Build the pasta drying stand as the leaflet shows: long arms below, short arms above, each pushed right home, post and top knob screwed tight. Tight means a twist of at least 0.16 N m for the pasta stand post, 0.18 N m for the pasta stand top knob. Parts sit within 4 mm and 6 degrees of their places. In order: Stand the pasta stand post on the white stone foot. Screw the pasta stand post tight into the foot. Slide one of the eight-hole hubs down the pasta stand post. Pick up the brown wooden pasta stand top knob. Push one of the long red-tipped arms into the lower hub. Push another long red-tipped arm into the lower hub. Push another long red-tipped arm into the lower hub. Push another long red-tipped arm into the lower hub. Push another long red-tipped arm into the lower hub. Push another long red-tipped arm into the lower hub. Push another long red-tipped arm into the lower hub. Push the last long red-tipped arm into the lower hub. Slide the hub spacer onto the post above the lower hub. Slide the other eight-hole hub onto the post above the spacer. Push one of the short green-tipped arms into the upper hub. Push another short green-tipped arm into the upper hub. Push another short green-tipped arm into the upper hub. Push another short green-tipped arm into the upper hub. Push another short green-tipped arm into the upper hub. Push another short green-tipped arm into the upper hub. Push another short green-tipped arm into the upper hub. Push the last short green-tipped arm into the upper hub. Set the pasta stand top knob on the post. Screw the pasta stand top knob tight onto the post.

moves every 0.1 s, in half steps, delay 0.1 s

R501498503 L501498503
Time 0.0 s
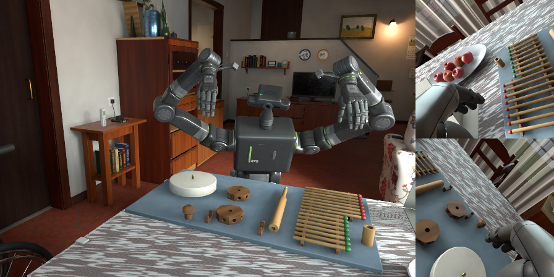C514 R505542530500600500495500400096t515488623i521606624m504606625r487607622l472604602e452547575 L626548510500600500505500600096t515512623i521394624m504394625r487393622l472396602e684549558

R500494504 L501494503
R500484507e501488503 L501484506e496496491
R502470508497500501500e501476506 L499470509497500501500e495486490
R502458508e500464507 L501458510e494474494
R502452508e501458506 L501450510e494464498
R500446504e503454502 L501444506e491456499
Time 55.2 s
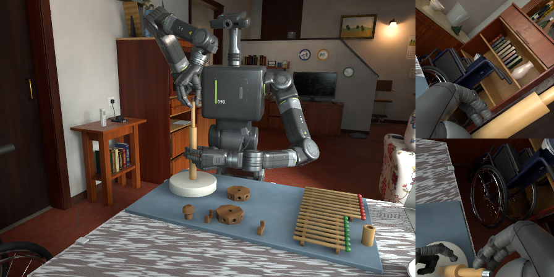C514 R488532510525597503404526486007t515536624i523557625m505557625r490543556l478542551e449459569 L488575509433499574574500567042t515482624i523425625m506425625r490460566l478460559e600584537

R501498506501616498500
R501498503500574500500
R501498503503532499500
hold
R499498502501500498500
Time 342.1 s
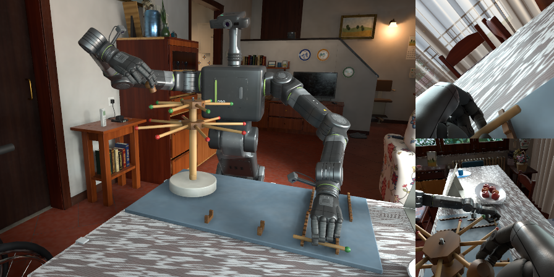C514 R450515503552576538567492426030t515525625i524570625m505570626r490543556l478542551e408512572 L572612416487594468536535587000t518464605i519443607m507457570r490460562l479460556e619555520

L501484503m500500497r500500497l500500498
L501462503
L497430508m500500497r500499497l500500498e525474502
L489406521503502499500e536464504
L480386539506504499500m500500497l500499498e543456506
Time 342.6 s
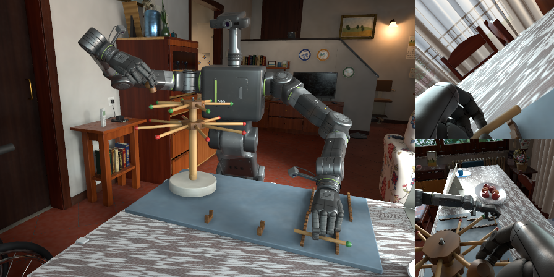C514 R450514503552576538567492426030t515525625i524570625m505570626r490543556l478542551e408512572 L572604416487594468536535587000t518464605i519444607m507457566r490460558l479460553e624551521

L468380558509506496500e542454508
L459378571510508495500m500499498r499499499e536452506
L455382583512508493500e528456504
L451388588513508494500m500499499r500499499l500499499e518456497
L445392593514508492500
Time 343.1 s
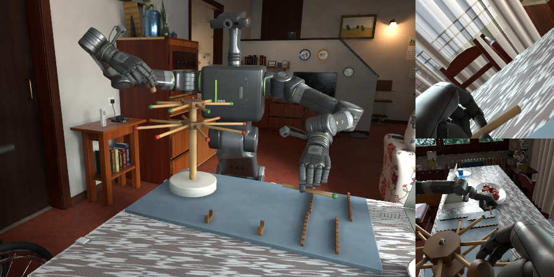C514 R450515503552576538567492426030t515525625i524570625m505570626r490543556l478542551e408512572 L562573434489597476542526587000t518464605i519444607m507456563r490458557l478459552e633540523

L441398597514506492500
L437404602514504492500r499498499
L435412606516502494500
L430416607514502492500
L427424608514500492500
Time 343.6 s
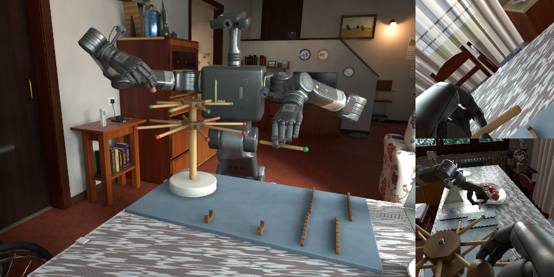C514 R450514503552576538567492426030t515525625i524570625m505570626r490543556l478542551e408512572 L549553456494599486546515588000t518464605i519444607m507455563r490457556l478458551e629532518

L421426609514498492500e435456456
L419432609513494494500
L413434611512492493500
L411446610509492494500e396446458
L407456609509490494500e397418468
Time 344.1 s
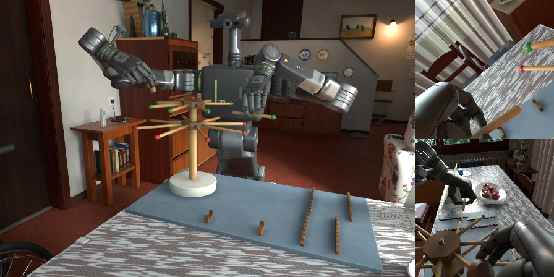C514 R450515503552576538567492426030t515525625i524570625m505570626r490543556l478542551e408512572 L530536482499600495542505591000t518464605i519444607m507455563r489457556l478458551e610521507

L415480593508492495500e418406483
L433504569504494498500e440428493
L459520538e463466498
L484514518502498501500
hold
